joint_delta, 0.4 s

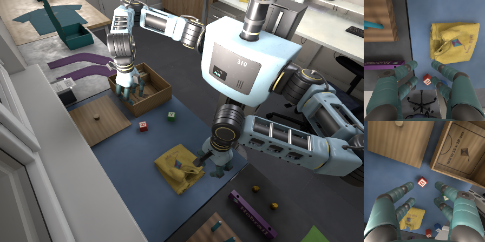R joints 114 64 -103 118 -77 93 39, 412 -247 183, 0 0 -100, -97 -23 0, 39, tips 18 -27 131, 19 28 131, -19 27 131, -19 -27 131. L joints 98 51 -89 118 -83 94 -32, 411 162 156, 0 0 -100, -15 -99 0, 26, tips 19 21 131, 19 -21 131, -19 -21 131, -19 21 131. Torso joints 599. Base. Camera 690 259 716, -48 -41 -78, -69 73 4

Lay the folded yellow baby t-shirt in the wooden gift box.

R462409515491497462402499t500500500i500500500m500500500r500500500 Lt500499500i500500500m500500500r500501500
